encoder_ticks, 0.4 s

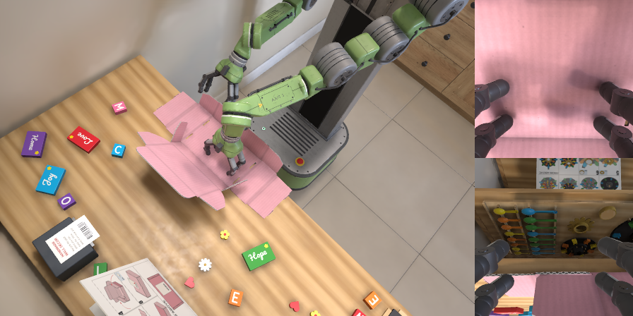R joints -6 -42 65 76 17 -73 -65, 522 -165 14, 60 1 -80, -3 100 -1, 80, tips 19 -48 146, 18 48 147, -18 48 146, -18 -48 147. L joints -16 48 20 17 30 -98 -44, 667 29 18, 7 -1 -100, 0 100 -1, 81, tips 19 48 146, 18 -48 147, -18 -48 146, -18 48 147. Torso joints 703. Base. Camera 1129 355 1140, -40 -24 -89, -70 70 13
1979,1573,2783,2912,2237,1220,1307,80,19,-48,146,18,48,147,-18,48,146,-18,-48,147,1865,2593,2281,2243,2386,930,1549,81,19,48,146,18,-48,147,-18,-48,146,-18,48,147,703,0,0,2048

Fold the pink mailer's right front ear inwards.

2048,1607,2799,2866,2305,1149,1254,80,19,-48,147,18,48,147,-18,48,147,-18,-48,146,1862,2584,2258,2248,2366,958,1545,78,20,46,147,18,-48,149,-18,-48,146,-18,48,146,702,0,0,2048
